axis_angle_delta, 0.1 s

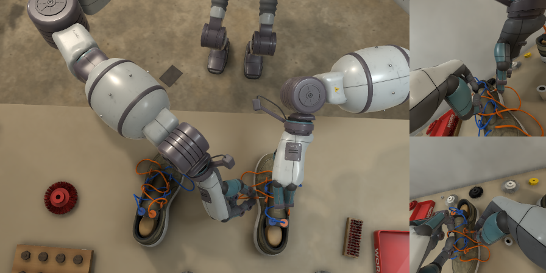R 868 86 102, -24 70 -68, 92 -5 -38, 0, tips 21 47 153, 26 66 155, 9 55 79. L 854 155 128, 49 9 -87, -87 1 -49, 4, tips 24 -41 133, 27 -76 136, 9 -54 92. Base. Camera 980 5 1023, -27 -6 -96, -16 99 -1

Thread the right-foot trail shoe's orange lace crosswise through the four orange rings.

right position: 0.1 0.0 -0.3; rotation: 0.26 -0.89 -0.37 0.1; thumb: 0.2 1.4 -0.4; index: 0.2 -1.4 -0.6; middle: 0.0 0.0 0.0
left position: 0.1 -0.1 -0.1; gripper: 0.3; thumb: 0.0 0.0 0.0; index: 0.0 0.0 0.0; middle: 0.0 0.0 0.0
base: 0.0 0.0 0.0
